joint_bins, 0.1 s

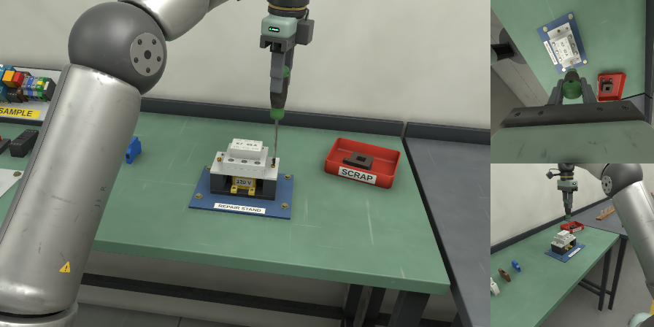R joints 15 34 -18 50 10 98 78, 580 -236 242, -1 1 -100, 96 -28 -1, 31. Torso joints 416. Camera -161 -262 535, 84 9 -54, 14 -99 4

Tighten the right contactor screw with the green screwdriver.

131 126 136 130 123 126 85 52 128
